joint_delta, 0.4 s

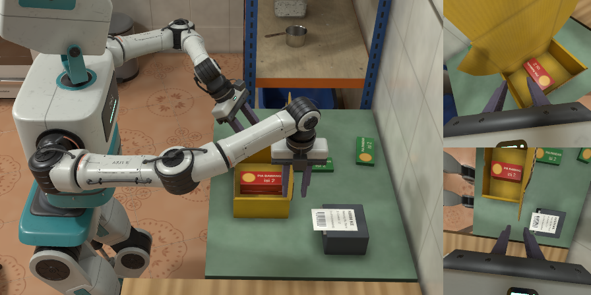R joints 100 16 -83 40 -88 102 -64, 620 -184 1036, 0 7 -100, 100 -1 0, 35. L joints 82 39 -78 115 -122 82 48, 536 100 969, 55 -15 -82, -42 -90 -12, 54. Torso joints 341. Base. Camera 466 -1223 2083, -2 76 -66, 100 1 -1

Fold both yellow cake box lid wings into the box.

L541560529397669490168482 B500500500
